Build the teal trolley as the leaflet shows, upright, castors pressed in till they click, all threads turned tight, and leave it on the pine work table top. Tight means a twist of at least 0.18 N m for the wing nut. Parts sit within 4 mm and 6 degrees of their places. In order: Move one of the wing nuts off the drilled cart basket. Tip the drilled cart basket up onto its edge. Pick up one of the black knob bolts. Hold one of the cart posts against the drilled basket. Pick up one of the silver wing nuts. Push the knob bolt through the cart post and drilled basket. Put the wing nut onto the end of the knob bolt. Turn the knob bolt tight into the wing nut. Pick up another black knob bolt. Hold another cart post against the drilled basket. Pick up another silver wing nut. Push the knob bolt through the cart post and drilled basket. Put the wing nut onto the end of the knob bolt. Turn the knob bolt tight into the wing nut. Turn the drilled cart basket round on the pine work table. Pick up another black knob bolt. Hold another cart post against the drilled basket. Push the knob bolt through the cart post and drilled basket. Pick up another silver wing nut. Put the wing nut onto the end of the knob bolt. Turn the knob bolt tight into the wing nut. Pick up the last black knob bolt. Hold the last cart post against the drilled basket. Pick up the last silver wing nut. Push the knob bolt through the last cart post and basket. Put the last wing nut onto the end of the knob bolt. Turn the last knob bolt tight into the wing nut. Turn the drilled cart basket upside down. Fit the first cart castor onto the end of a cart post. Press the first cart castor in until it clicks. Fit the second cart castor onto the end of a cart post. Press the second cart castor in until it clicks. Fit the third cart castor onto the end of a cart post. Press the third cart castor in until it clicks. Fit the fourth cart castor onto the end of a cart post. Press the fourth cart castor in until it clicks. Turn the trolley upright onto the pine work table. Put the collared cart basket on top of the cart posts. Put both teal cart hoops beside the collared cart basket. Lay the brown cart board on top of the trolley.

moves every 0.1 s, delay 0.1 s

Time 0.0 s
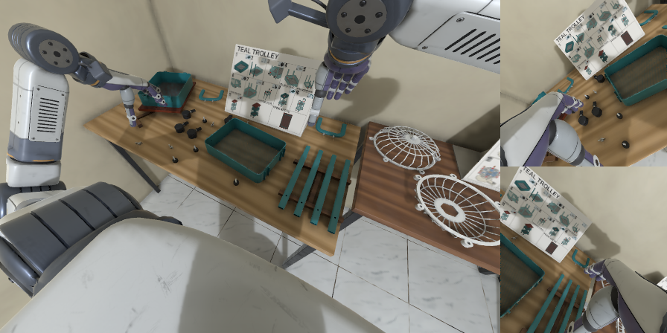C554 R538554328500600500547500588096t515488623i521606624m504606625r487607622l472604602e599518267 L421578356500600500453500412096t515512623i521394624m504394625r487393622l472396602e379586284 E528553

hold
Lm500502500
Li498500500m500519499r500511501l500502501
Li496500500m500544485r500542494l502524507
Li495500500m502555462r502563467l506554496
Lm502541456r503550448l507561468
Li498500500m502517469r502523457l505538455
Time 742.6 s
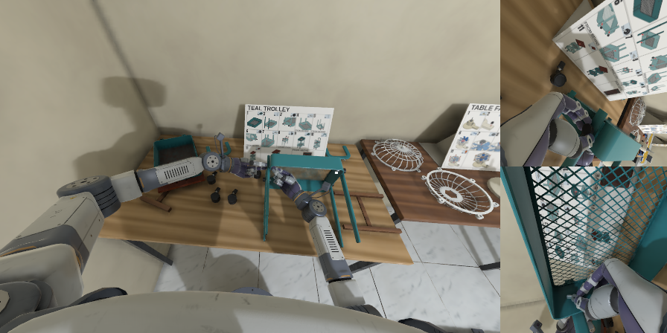C550 R524633356418455536512548587000t516539624i517553626m507544565r490543557l478541553e565636235 L513630358600499491494420441014t515468624i524439626m506441625r490458556l478459551e401593297 E505549

L501500500534500496500
L501500500531499497500
L501499500528499497500
L500500500528499497500
L500500500529499497500
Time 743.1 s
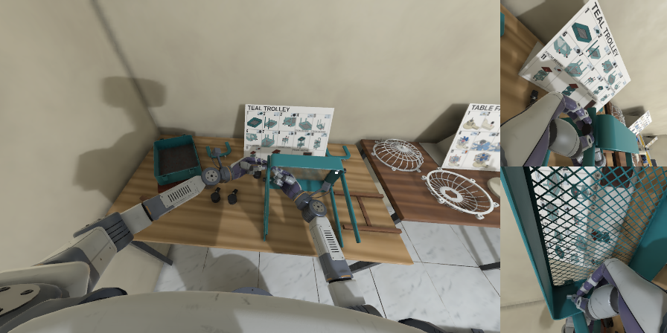C550 R524633356418455536512548587000t516539624i517553626m507544565r490543557l478541553e565636235 L513629358600500491491469405014t515468624i524439626m506440625r490457556l478458551e408615279 E505549

L500500500531499497500
L499500500532499497500
L499500500532499497500
L500500500532500497500
L500500500526500497500
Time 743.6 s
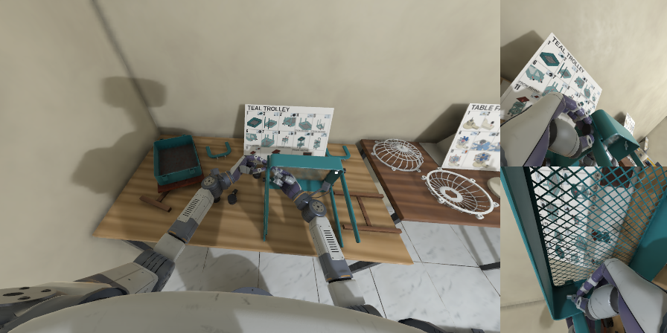C550 R524633356418455536512548587000t516539624i517553626m507544565r490543557l478541553e565636235 L513630358600500491492526404014t515469624i524439626m506440625r490457556l478458551e435632263 E505549

L500499500513499498500
hold
hold
hold
hold
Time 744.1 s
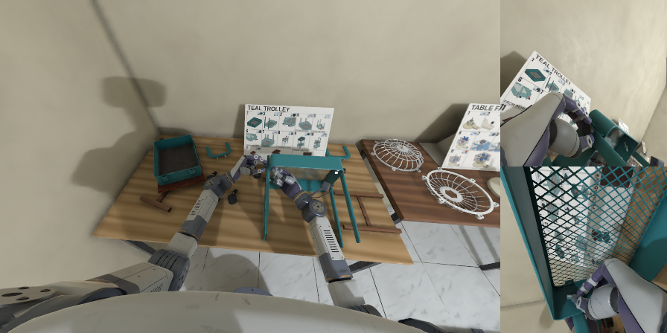C550 R524633356418455536512548587000t516539624i517553626m507544565r490543557l478541553e565636235 L513630358600499492493548412014t514469624i524439625m506440625r490457556l478458551e443632265 E505549

hold
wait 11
L500500500t501494498i500503499m500503499
L500500500498500501500t501500500i500501500m500501500
L500500500487500502500t500502500i500498500m500498500e483501496
L500500500475500502500t500504500i500495500m500495500
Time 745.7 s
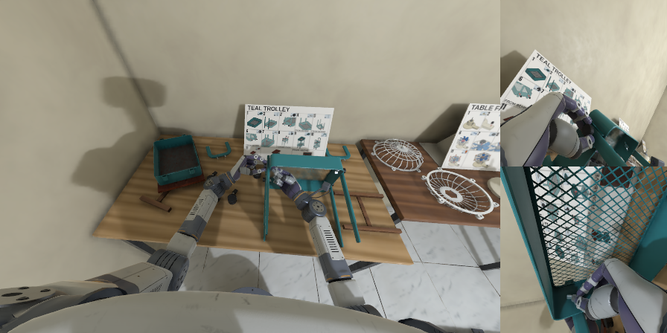C550 R524633356418455536512548587000t516539624i517553626m507544565r490543557l478541553e565636235 L513630358600500492493544411016t515470625i524439626m506440626r490457556l478458551e443632265 E505549

L500499500468500502500t500505500i500493500m500492500r500501502l500501501e450492505
L501499500467500503500i500495500r500503503l501503503
L501500500466500503500t500501500i500498500r500502506l500501504e436467532
L501501499468500503500r500501504l500501503
L501501499471500503500l501501505
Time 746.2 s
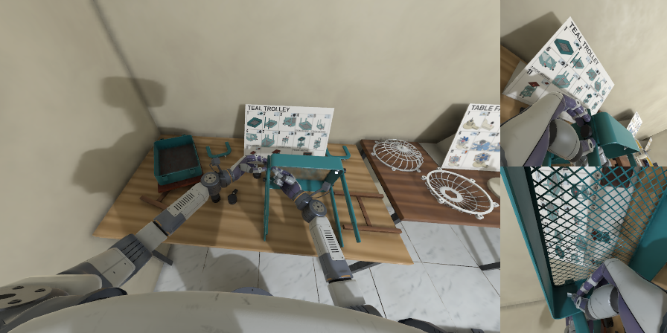C550 R524633356418455536512548587000t517539624i517552626m507544565r490543557l478541553e565637235 L513629358600500492492481402027t515475624i524433625m506432626r490460561l478460555e411619276 E505549

L501501499473500502500i499500500r500500502
L500501499473501502500l501500504e478439546
L500502500470501503500m500501500r500500502e489439542
L499502500466501504500r500500502
L499501500464500504500r500500502
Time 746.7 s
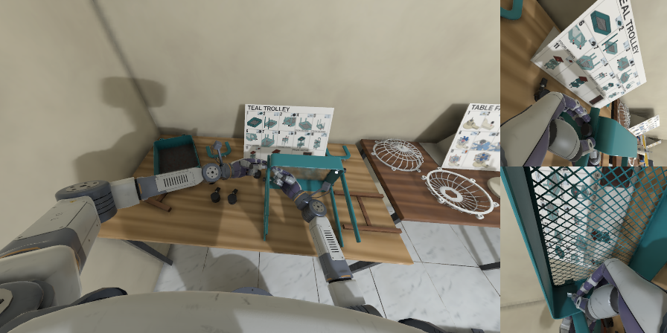C550 R524633356418455536512548587000t517539624i517552626m507544565r490543557l478541553e565637235 L513629358600499492493438422027t515474624i523433625m506432626r490460564l479461559e400593295 E505549

L499501500459500504500r500500502
L500501501452501504500i501500500e515478518
L501500500448501504500
L502499500447501505500
L502499499447501504500
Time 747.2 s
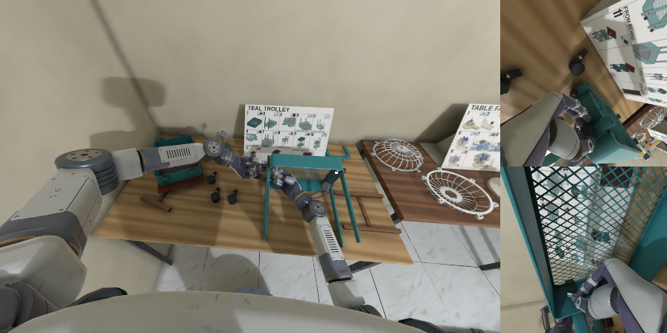C550 R524633356418455536512548587000t517539624i517552626m507544565r490543557l478541553e565636235 L512630359600500493499400495026t515474624i524433625m506433626r490460566l479461560e405577307 E505549

L502498500447501504500e541516511
L502499500454501503500
L502501498463501502500e539522503
L502500498478501501500
L501501498491500500500
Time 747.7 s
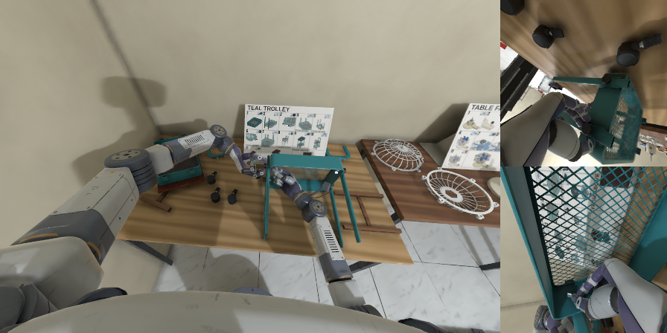C550 R524633356418455536512548587000t517539624i517552626m507544565r490543557l478541553e565636235 L513630359600501492506429570026t515474624i524433625m506433626r490460566l479461560e425583312 E505549

L500500500498500499500
hold
hold
hold
hold
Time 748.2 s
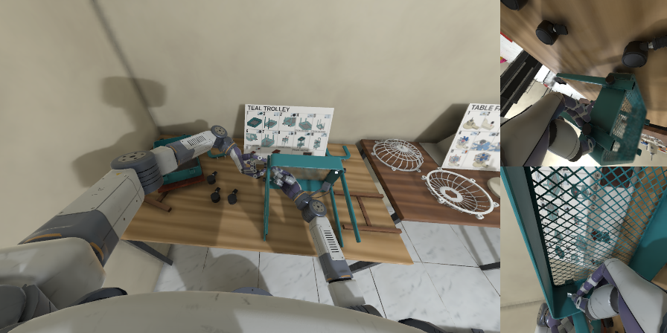C550 R524633356418455536512548587000t517539624i517552626m507544565r490543557l478541553e565637235 L513630359600500492506432573026t515474624i524433625m506433626r490460566l479461560e428584312 E505549

hold
Lt500495500i500505500m500505500
hold
L500501499t500495500i500505500m500506500
Lt500495500i500505500m500506500
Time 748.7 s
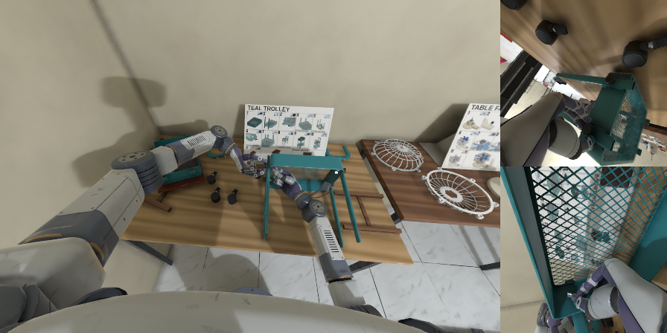C550 R524633356418455536512548587000t517539624i517552626m507544565r490543557l478541553e565637235 L513630358600500492506432573018t515470624i524437626m506437626r490460566l479461560e428585312 E505549

L500500500t501500500i500506500m500506500
Lt501497499i499501499m500502499
Lt501491498i499502499m500502498r500500499l500500499
Lt501486496i499503498m500503497r500500497l500500497
Lt501487496i499505498m500505497
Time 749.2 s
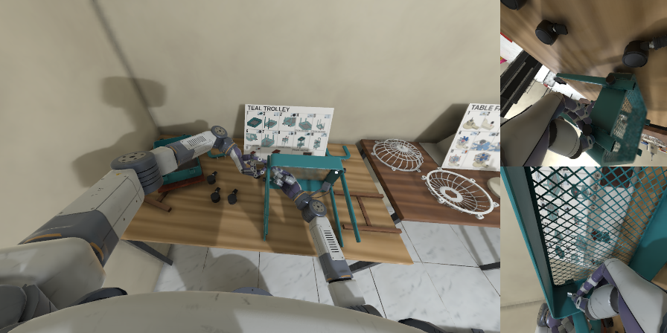C550 R524633356418455536512548587000t517539624i517552626m507544565r490543557l478541553e565637235 L513630358600500492506432573015t515469625i524439626m506440626r490460565l479461559e428585312 E505549

Lt501488496i499507498m500507497r500500497l501500497
Lr500500497l501499498
Ll501499498
L500500500505500500500r500500497l500500498
L500500500517500499500
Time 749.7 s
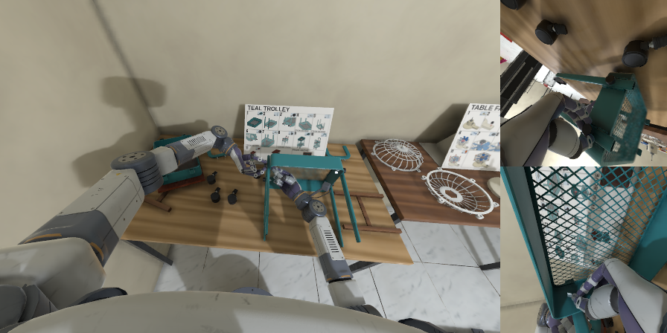C550 R524633356418455536512548587000t517539624i517552626m507544565r490543557l478541553e565637235 L513630358600500492506431572014t515469624i524439625m506440625r490460561l479460555e428585312 E505549

L499500500531500497500m500506498r500499497l500500498
L499500500543500496500
L499500500550500496500
L499500500553499496500t500488497m499505498r499499498l500499498
L499500500553499496500
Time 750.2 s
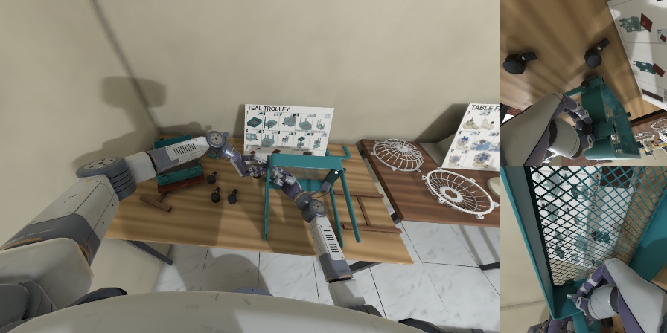C550 R524633356418455536512548587000t516539624i517553626m507544565r490543557l478541553e565636235 L513630358600500492501400510014t516469624i524439626m507440625r490459558l479460553e411585307 E505549

L499499500553500495500e476509481
L500499500551500495500
L500500500544499496500
L500500500538499497500
L501500500535500497500t498489497r500499500l500499500
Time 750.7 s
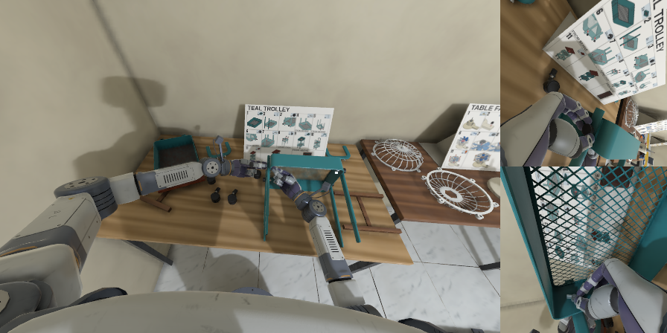C550 R524633356418455536512548587000t516539624i517553626m507544565r490543557l478541553e565636235 L513630358600500491494432427014t516468624i524439626m506440625r490458556l478459551e400591297 E505549

L501500500530500497500
L501500500528499497500
L501500500527499497500
L500500499528499497500
L500500499530500497500
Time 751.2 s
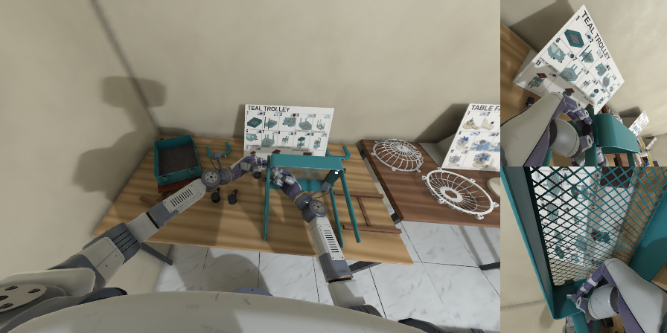C550 R524633356418455536512548587000t516539624i517553626m507544565r490543557l478541553e565636235 L513630358600500492492486401014t514468624i524439625m506440625r490457556l478458551e415624272 E505549

L500501500531500497500
L499501500531499496500
L499500500531499496500
L500500500530499497500
L500500500519499499500
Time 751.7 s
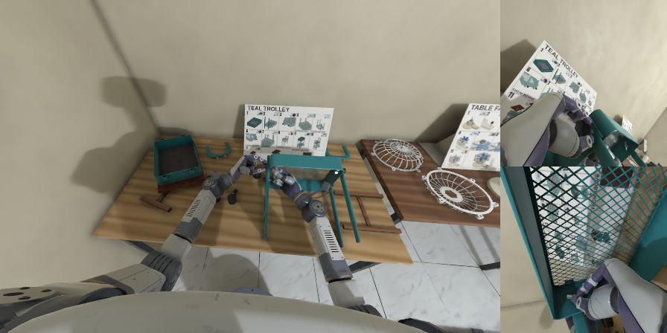C550 R524633356418455536512548587000t516539624i517553626m507544565r490543557l478541553e565636235 L513630358600499492493537407014t514469624i524439625m506440625r490457556l478458551e438632263 E505549

L500499500507500500500
hold
L499500500
hold
hold
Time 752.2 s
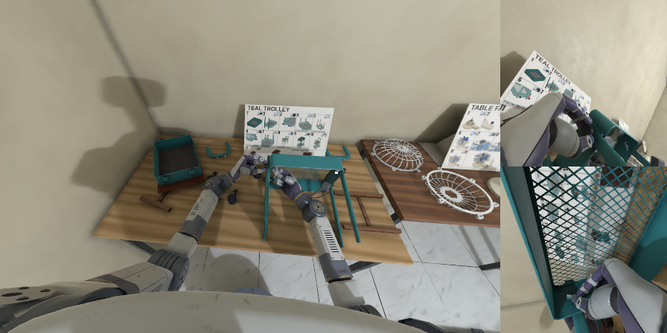C550 R524633356418455536512548587000t516539624i517553626m507544565r490543557l478541553e565637235 L513630358600500492493548412014t514469624i524440625m506440625r490457556l478458551e443632265 E505549

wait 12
Lt500489497
L500500500t500495499i499503499m500502499
L500500500498500500500t500501500i500499500m500499500
L500500500487500501500t500502500i500497500m500497500
L501500500475500502500t500504500i500496500m500496500e471501495
L501499500469500502500t500505500i500494500m500493500r500501502l500501502e451493504
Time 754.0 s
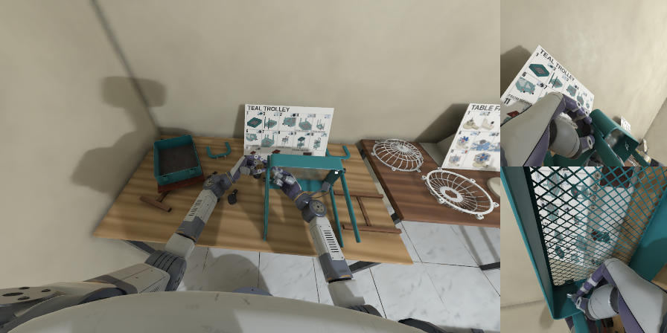C550 R524633356418455536512548587000t516539624i517553626m507544565r490543557l478541553e565636235 L513630358600500492492535407018t514471625i524437625m506438625r490457556l478458551e441632264 E505549

L501499500467501502500t500505500i500496500m500495500r500501504
L501499499467501503500t501504500r500503505l501502505
L501500499469500503500t501502500m501500500r500501506l501501503e442460538
L501501499472500502500t501499500i499499500
L502501499473501502500t500498500r500499503l500500502
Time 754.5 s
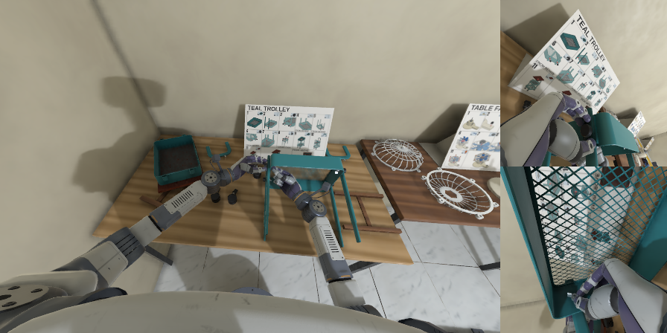C550 R524633356418455536512548587000t517539624i517552626m507544565r490543557l478541553e565637235 L513629358600499492492473404028t515476624i524433625m506433625r490460563l478460556e408616279 E505549

L501501500473501503500r500500502
L501501499471501503500r500500502
L500501500469500503500l500500502
L500502500467500504500
L500501501462501504500
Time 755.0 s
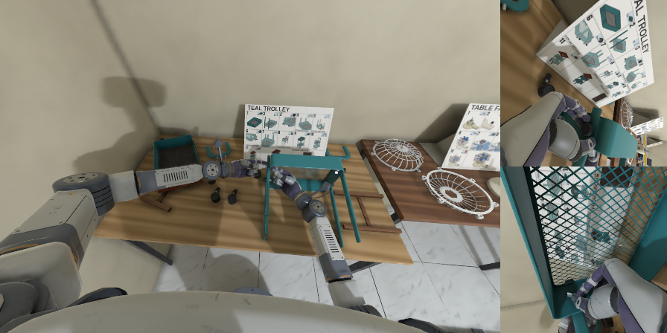C550 R524633356418455536512548587000t517539624i517552626m507544565r490543557l478541553e565637235 L513629358600499493494430428027t515474624i523433625m507433625r490460566l478460558e400589298 E505549

L500501500454501504500l501501501
L501500499449501505500
L501500500447502505500
L501500499447502504500
L502498500446501504500e540513512
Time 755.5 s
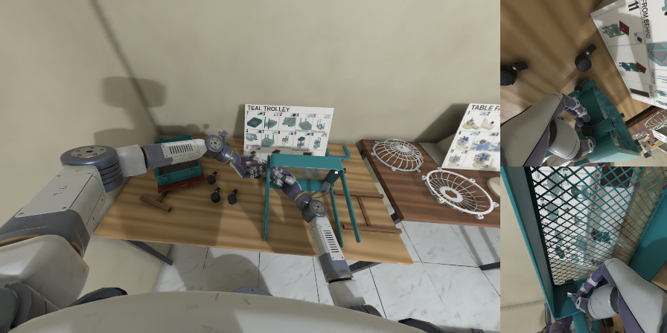C550 R524633356418455536512548587000t517539624i517552626m507544565r490543557l478541553e565637235 L513630359600500493501402520027t515474624i523433625m507433625r490460566l479461560e411576310 E505549

L502498500451501504500e543522507
L501501498459501503500e542524504
L501501498473501501500
L501501498488501500500
hold
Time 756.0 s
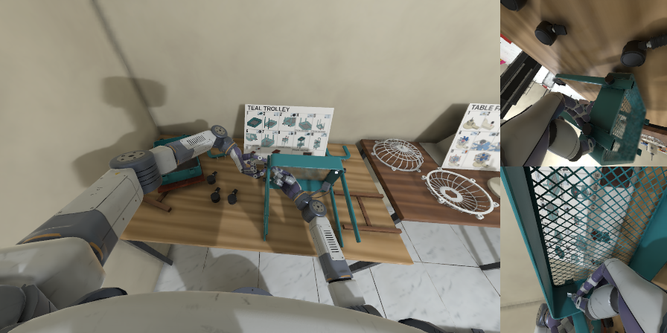C550 R524633356418455536512548587000t517539624i517552626m507544565r490543557l478541553e565636235 L513629358600500492506432573027t515474624i523433625m507433625r490460566l479461560e427584312 E505549

hold
hold
hold
Lt500495500i500504500m500505500
hold
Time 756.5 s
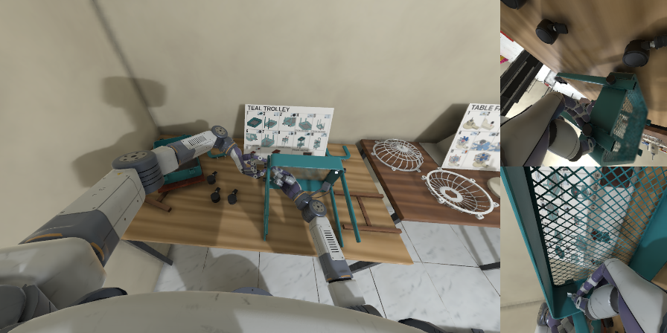C550 R524633356418455536512548587000t517539624i517552626m507544565r490543557l478541553e565636235 L513630358600500492506432573025t515473625i523433625m507434625r490460566l479461560e428584313 E505549

L500501501t500495500i500505500m500505500
Lt500495500i500505500m500505500
Lt500500499i500505500m500505500
L500500500t500498499i500501499m500501499
Lt501492498i500502499m499502498r500500499l500500499
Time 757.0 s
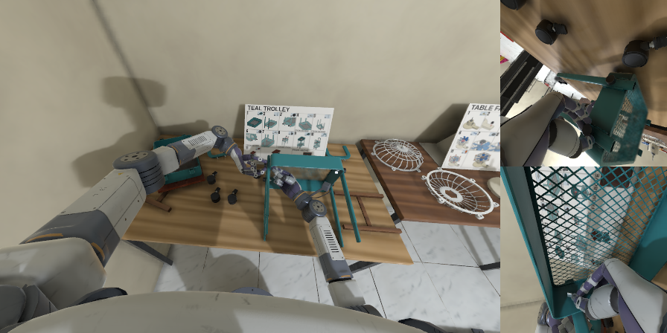C550 R524633356418455536512548587000t517539624i517552626m507544565r490543557l478541553e565636235 L513630358600500491506432573017t515471624i524439626m507440626r490460566l479461560e429585313 E505549

Lt501487497i499503499m499503498r500500497l500500497
Lt501487497i499505499m500505498l501500497
Li499506498r500500497
Lm500506498r500500497l501499498
Ll500500498
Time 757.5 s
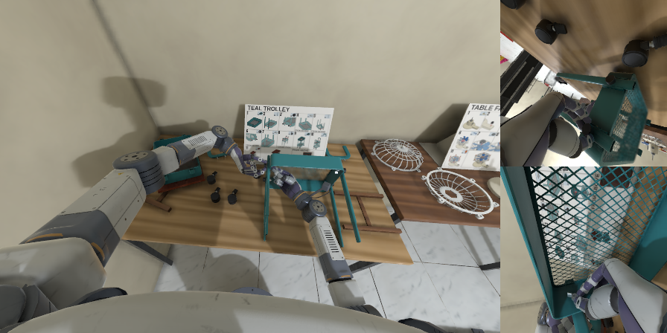C550 R524633356418455536512548587000t517539624i517552626m507544565r490543557l478541553e565636235 L513630358600500492506432573015t515468624i524438625m507439625r490460563l479461556e429585313 E505549

L500500500502500500500r500500497l500500498
L500500500513500499500r500500497l500500498
L500500500527499498500
L499500500540499496500r500499497l500499498
L499500500548500496500
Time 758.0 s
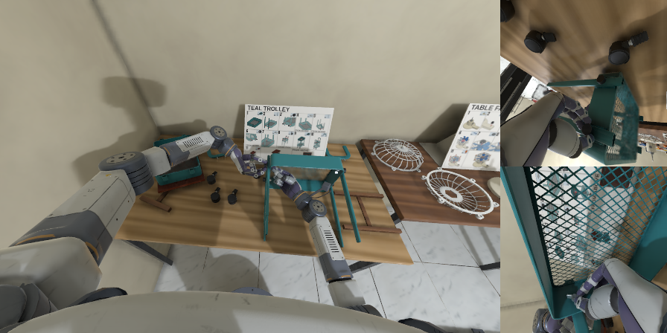C550 R524633356418455536512548587000t516539624i517553626m507544565r490543557l478541553e565636235 L513630358600500492504414552014t515468624i524438625m506440625r490460559l479460553e422584311 E505549

Rt502507498i501490497 L499500500553500496500t501489497m500504499
Rt502509497i501489496m500501499l500501499 L499500500554499496500m500504498r499499499l500499499
Rt502507498i501490496m500501498 L499500500553499495500
Rt503509498i502489496r500500499 L499500501551500495500t500488496r500498499l500499499e482514481
Rt503507498i502491497 L499500501545499496500
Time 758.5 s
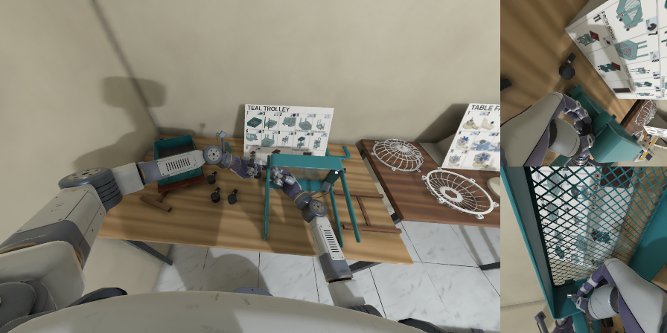C550 R524633356418455536512548587000t516539624i516552626m507545564r490543557l478542552e565637235 L513630358600499491496410458014t516469624i524438625m506441625r490458556l478459551e403588301 E505549

Rt502506498i501492497 L500500500539499496500
Rm500499501r500500501 L500499500535499496500
Ri501492497 L501499500532499497500t498493498i499505499m500503499
Rl501499501 L501499501530500497500
L501499500529500497500t499492498
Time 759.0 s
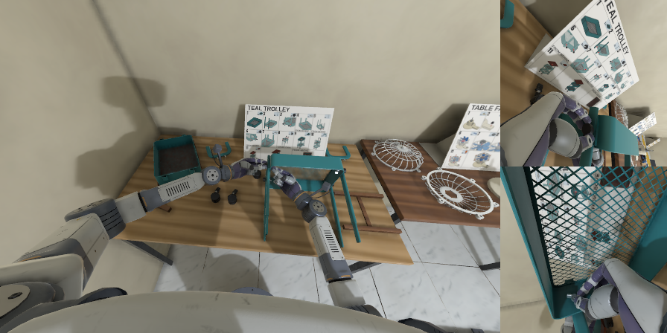C550 R524633356418455536512548587000t517539624i517553626m507544564r490542558l478541552e565636235 L513630358600500491492463407015t515468624i523438625m506440625r490457556l478458551e405611283 E505549

Rt501507498i501491497 L500500499529499497500t500490497i500505498m500504498
Rt501506499i501492498 L500499500530499497500
L500499500531500497500t500491498i500505499m500504499
L499500500533500497500t500492498i499504499m500503499
Rt502505498 L500500500533499496500
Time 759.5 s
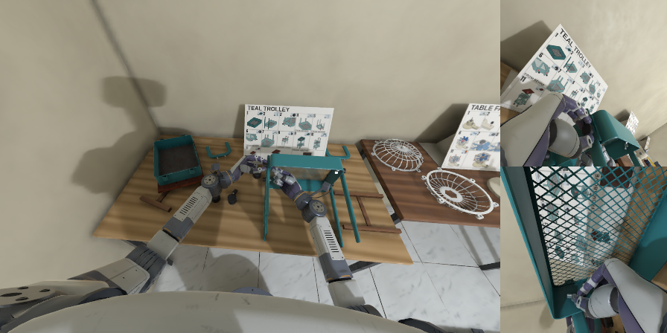C550 R524633356418455536512548587000t516539625i516553626m507544564r490542558l479541553e565636235 L513630358600500491491513401015t515468624i524438625m506440625r490457556l478458551e427630266 E505549

L500499500531499497500
L500499500521499498500
L500499500
hold
hold
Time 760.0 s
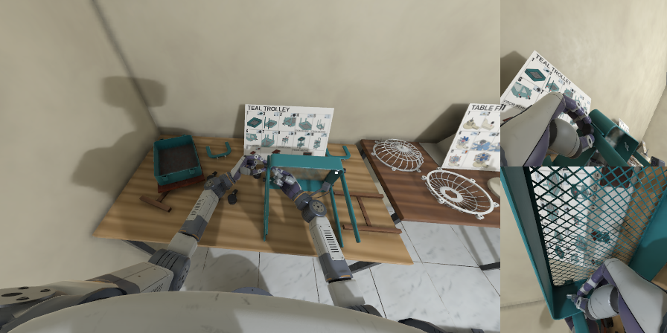C550 R524633356418455536512548587000t516539624i516553626m507544564r490542558l479541553e565636235 L513630358600499492493548412015t515469624i523438625m506440625r490457556l478458551e443632265 E505549

Lt500490497i499505498m500504498
Lt500489497i499506498
Lt500490498i499505499
Lt499492498i500504499m500503499
hold
Lt500491498
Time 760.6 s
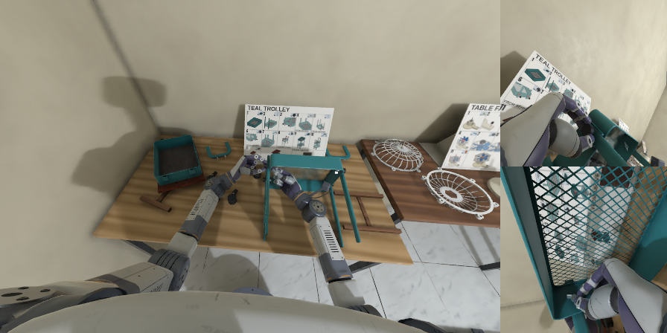C550 R524633356418455536512548587000t516539624i516553626m507544564r490542558l479541553e565636235 L513630358600499492493548412015t515469624i524438625m506440625r490457556l478458551e443632265 E505549

Lt500490497
Lt500491498
Lt500497499i500501499m500501499
L500499500499500500500t500501500i500499500m500499500
L501499500488500501500t500503500i500497500m500497500
L501499500476500502500t500505500i500495500m500495500e471501494
L500499499470500503500i500496500e452495502
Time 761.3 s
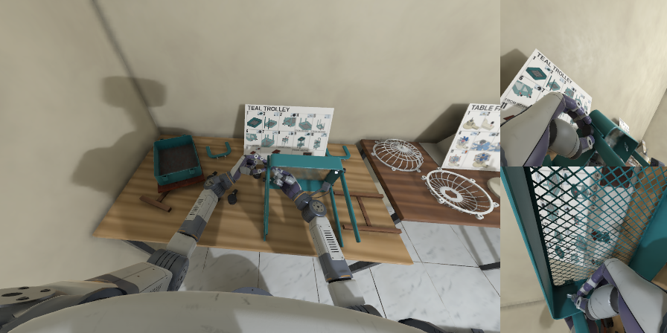C550 R524633356418455536512548587000t516538624i516552626m507544564r490542558l479541553e565637235 L513630359600499492493536407020t514471624i524436625m506438625r490457556l478458551e437632264 E505549

L501500499468500503500
L501500500467500503500t501502500e440473526
L502500500469500503500
L501500499472500502500
L501501499474500502500m500499500
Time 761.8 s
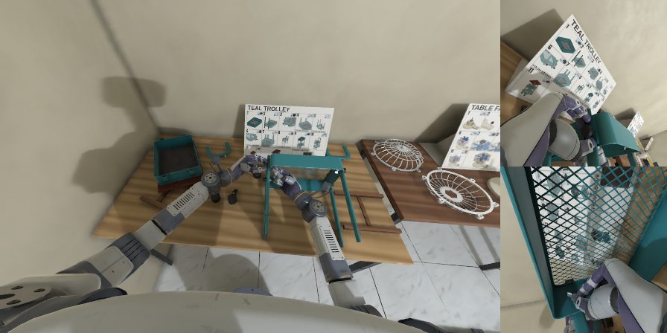C550 R524633356418455536512548587000t517538624i517552626m507544564r490542558l479541553e565637235 L513629359600500492492484402026t514475624i524434625m506435625r490457556l478458551e413621274 E505549

L501501500474500502500
L501501500473501503500t500499500i500499501
L500502499470501503500
L500502500468501503500
L500501500466501504500
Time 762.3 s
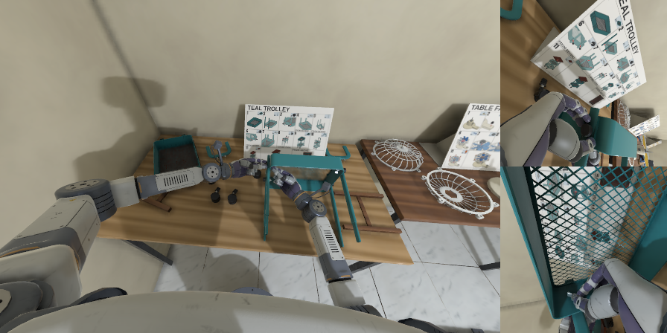C550 R524633356418455536512548587000t517538624i517552626m507544564r490542558l479541553e565637235 L513629358600499493493438422026t515475624i524434625m506434625r490457556l478458551e400590298 E505549

L500501500458501505500m500499500r500501501l500501501
L500500500450500505500r500501502
L501500500447501504500r500502506l501502505
L501500500447501504500r500501504l501501504
L502499500447501504500r500503504l501502504
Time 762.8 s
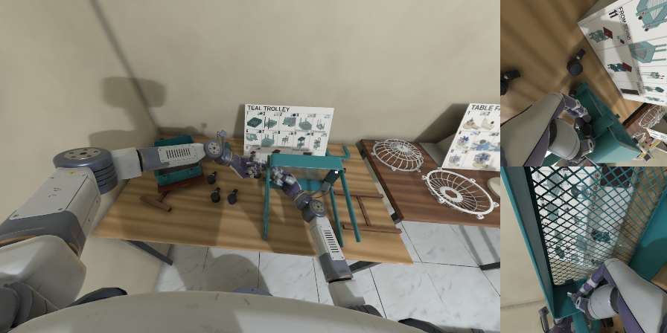C550 R524633356418455536512548587000t517538624i517552626m507544564r490542558l479541553e565637235 L513630359600500493499400492027t515474624i524433626m506433625r490459558l478460553e406576308 E505549

L502498500449501504500r500502503l500500504e542518510
L502499499456501503500r500501503l500500504e542526504
L501502498467501502500
L501501498482501500500r500499501e523512501
Lr500499501
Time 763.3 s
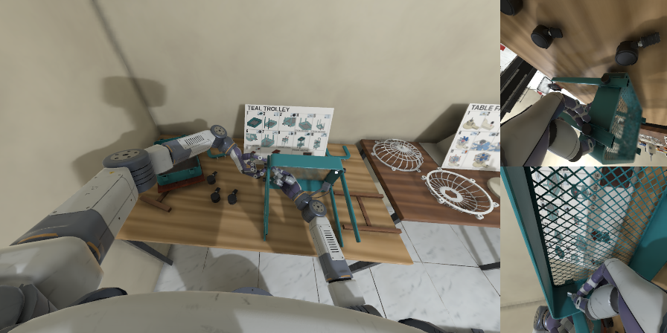C550 R524633356418455536512548587000t517538624i517552626m507544564r490542558l479541553e565637235 L513630359600501492506428569027t515474624i524433626m506433625r490461564l479461559e426583313 E505549

L500500499499500500500r500499501
Lr500500501
hold
hold
hold
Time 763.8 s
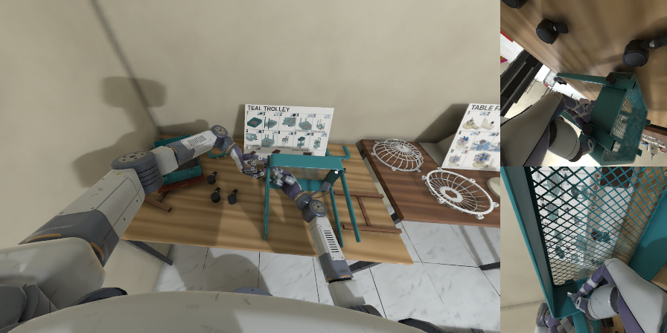C550 R524633356418455536512548587000t517538624i517552626m507544564r490542558l479541553e565636235 L513629358600500492506432573027t515474624i524433626m506433625r491460566l479461560e428585312 E505549

L500501500
L500502500
hold
hold
Lt500499500i500502500m500501500
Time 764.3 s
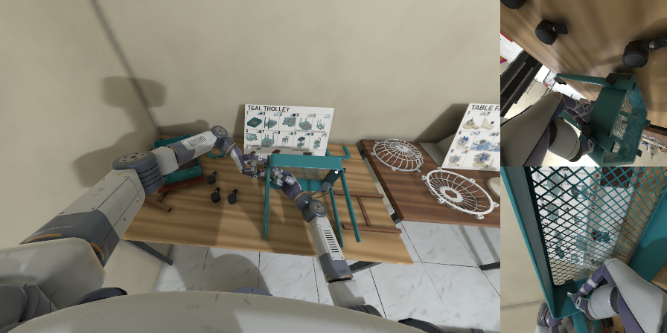C550 R524633356418455536512548587000t517538624i517552626m507544564r490542558l479541553e565636235 L513630358600500492506432573026t515474624i524433626m506433625r491460566l479461560e428585312 E505549

Lt500495500i500506500m500505500
L499499501i500506500
Lt500495500i500506500m500505500
Lt500495500i500506500m500505500
Lt500501500i500501499m500505500
Lt500497499i499503499m500501499
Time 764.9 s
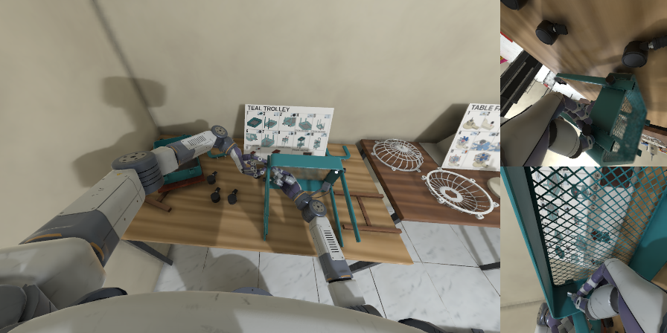C550 R524633356418455536512548587000t517538624i516552626m507544564r490542558l479541553e565636235 L513630359600500492506432573016t515471625i524440626m506439626r491460566l479461560e428585312 E505549

Lt501491497i499505498m500502498r499499499l500500499
Lt501487497i499506498m500503498r500500497l501500497
Lt501491498m500503499r500500497
Lr500500497
Rt500507498m500500501 Lr500500497l501500498
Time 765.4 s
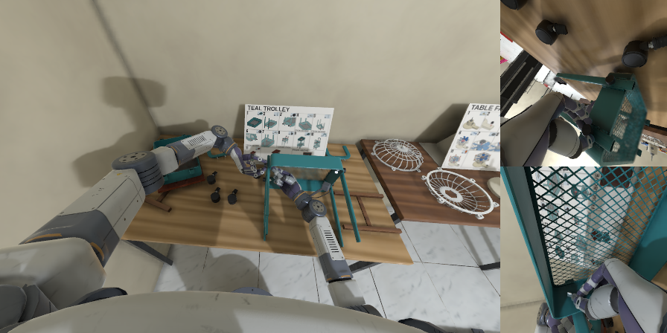C550 R524633356418455536512548587000t517538624i517552626m507544564r490542558l479541553e565636235 L513630359600500492506432573015t515469624i524440626m507439625r490460562l479461557e428585312 E505549

Lt501491498r500500497l500500498
L500500500508500499500m499504498r500500497l500500498
L500500500521500498500r500500497l500500498
L499500500535500497500l500499498
L499500500546500496500t501490497m500503499r500499498l500499498
L499500499552499496500t501489497i499506498l500499498e458500483
